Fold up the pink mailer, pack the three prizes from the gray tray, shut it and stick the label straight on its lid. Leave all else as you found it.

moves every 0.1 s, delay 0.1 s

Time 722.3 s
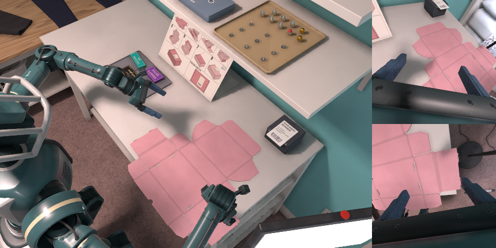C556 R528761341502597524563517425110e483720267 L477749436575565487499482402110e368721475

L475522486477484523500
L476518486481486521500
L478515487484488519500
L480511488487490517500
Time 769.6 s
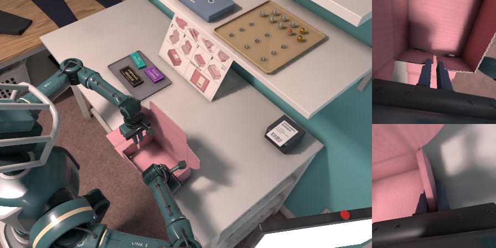C556 R496792379537587532564501423010e502729293 L454778417500600500423500436012e393724461

R501505499 L501473501500488500500
L501487500500469500495
R501505499500501499496 L501498500499457500500
L501501500499454500495e500499500
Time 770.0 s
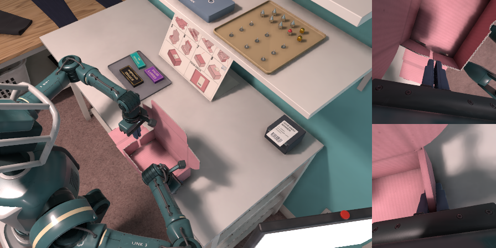C556 R496792379538587532564500423009e502729293 L454771417501600500453500412004e393722462

L500501501500454500500
L500500500500454500500
L492500505497463499500
L480500514492478496500
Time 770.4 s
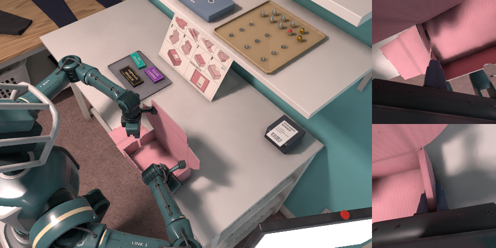C556 R496792379538587532564500423009e502729293 L452771418501600499516498401000e391722463

L471499519489487494500
L469498520489489494500e443506518
L470498519489489494500e442502513
L470499520489489494500
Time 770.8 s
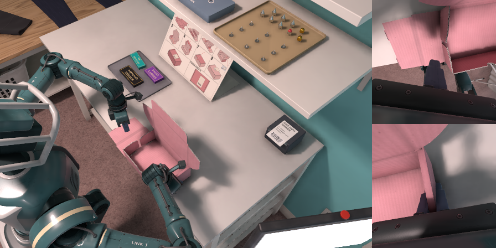C556 R496792379538587532564500423009e502729293 L439770426513598484534480408000e366724470

L470501520489489495500
L472504518489489495500
L474510516489489494500
L476517514489489494500
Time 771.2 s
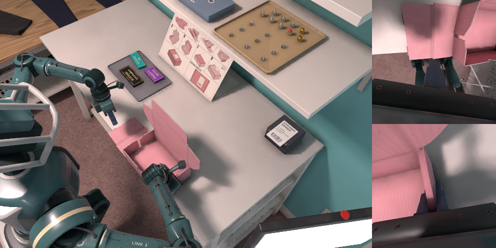C556 R496792379538587532564500423009e502729293 L427772434526592471546462420000e340726470

L477522513489489494500
L478525512489489494500
L480527511489489494500
L482528510489490495500
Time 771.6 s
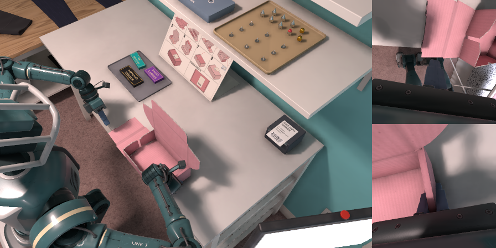C556 R496792379538587532564500423009e502729293 L417783440540583462554445436000e320726463

L487533507489490495500
L494540503491491495500
L505532494494494497500
L516514482
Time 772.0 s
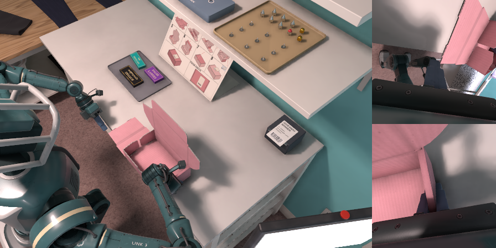C556 R496792379538587532564500423009e502729293 L414798440551574457557433452000e317727461

L518493480499498498500
L513475486497498496500
L517462488495499494500
L524459492495500495516
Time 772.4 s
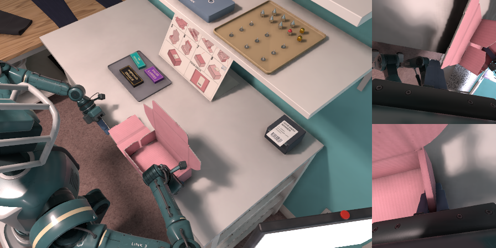C556 R496792379538587532564500423009e502729292 L421789434555570455554429456000e319728462

L530458495497501496500
L534462494498503497531e526503511
L533470488498504498500e531503512
L527478481499504499540e530504510
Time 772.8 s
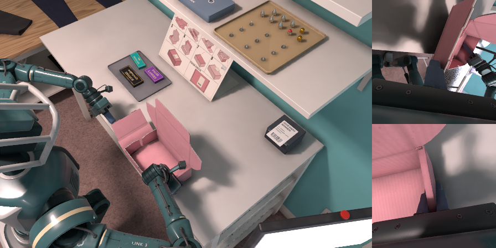C556 R496792379539587531563500422009e502729293 L434773431557566450549425457000e329729466

L524487475500505499540e529504509
L525494471500505499540
L526502470500504500540
L525509472500504500540
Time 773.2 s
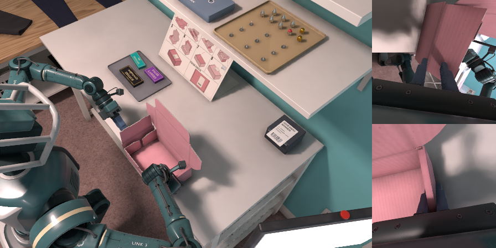C556 R496792379539587531563500422009e502729293 L445770418553565446546424453036e344731470

L521512477500504500534
L516512482500503500500
L512509488503502503500
L509508495509500508500
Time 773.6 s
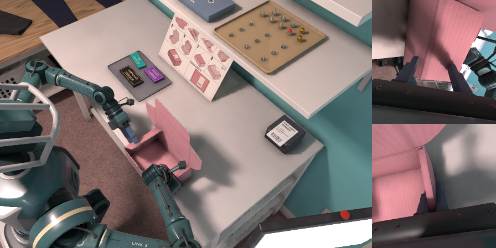C556 R496792379539587531563500423009e502729293 L452774410549567445545426450070e356735470

L508507500513500511500
L508508502514500512495
R499505501500499500500 L508510503514499512500
L508511504514499512494e534485495
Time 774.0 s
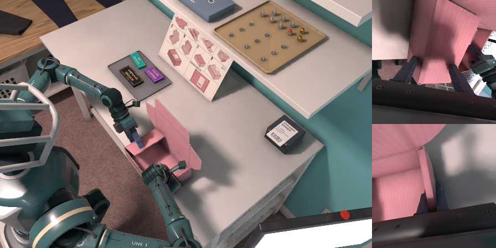C556 R496792379539587531563500422009e502729293 L455777410535585460556447437066e370730469

L507512505513499510500
L507512505511500508492
L506513506508500507500
L506512506507499506491
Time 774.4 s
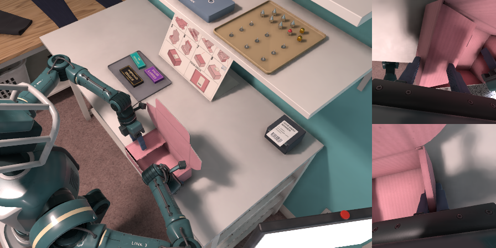C556 R496792379539587531563500422009e502729293 L457781412522594475563467429055e381725467

L505512507507499505500
R498505501 L506512506508500505491
L504512507509500507500
L504512506509500507490
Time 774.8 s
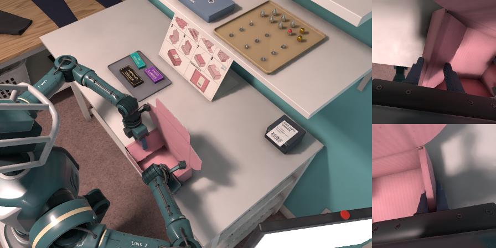C556 R496792379539587531562500422009e502729293 L458785415511599487565483426041e389724463

L502512505509499507500
L503511504509499506500
L502510505510500503500
L502508506512501498503
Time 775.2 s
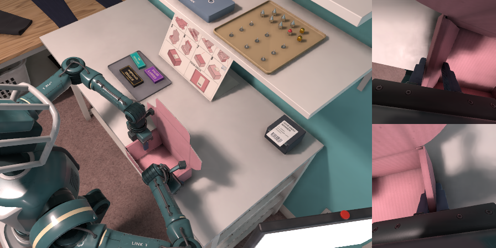C556 R496792379539587531562500422009e502729293 L458788417502600502566500425033e397722459

L502505507513501495500
L502504507514502494500e507491496
L502503507514502494500
L502502507514501494500
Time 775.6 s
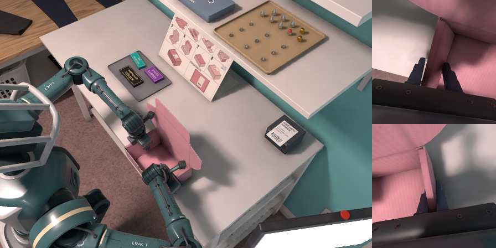C556 R496792379539587531563500422009e502729293 L459790419510597522565511425037e400719457

L502502506514501494500
L502502506514502495503
L502503506514502495500
L502503507514501495488
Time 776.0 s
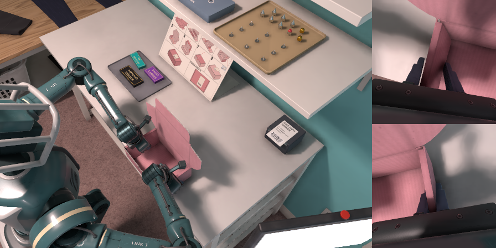C556 R496792379539587531563500422009e502729293 L460790421519589541564520426041e404718454

L500503507511501496500
L497503508506500499490
L495504508502499501490
L494503508502498501490
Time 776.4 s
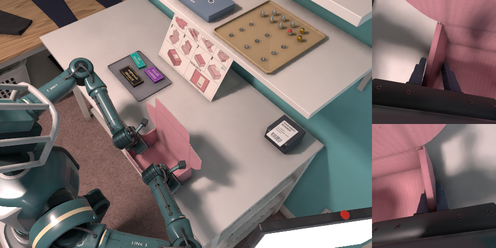C556 R496792379539587531563500422009e502729293 L460789423524584548564524427034e405717453

L495502508502498501490
L497503506502499502490
L498503505501499502490
L498503504501499502490
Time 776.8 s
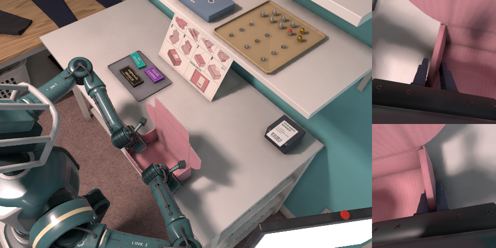C556 R496792379539587532563500422009e502729293 L459789424525584548564523427022e404717454

L498503504502498502490
hold
L498505504
L499508504502498502504e504500497
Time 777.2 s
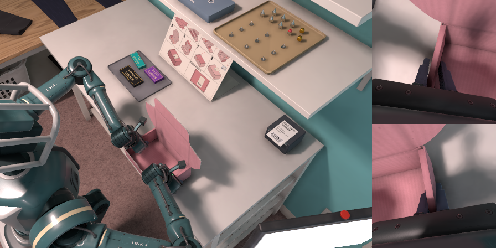C556 R496792379539587532563500423009e502729293 L459789424525584548564523426021e403717455

L498513504
L498519504503498503506
L498524504
L499526503501499502500
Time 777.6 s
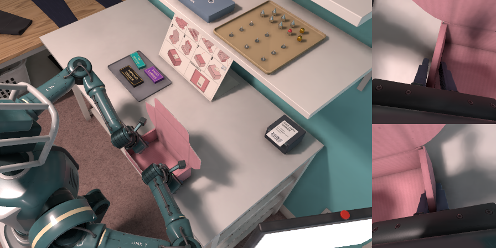C556 R496792379539587532563500422009e502729293 L459791424526584548564522426024e403718454

L500523501498498499490
L500518500494497496500
L501516499495498496494
L501515500499499498500
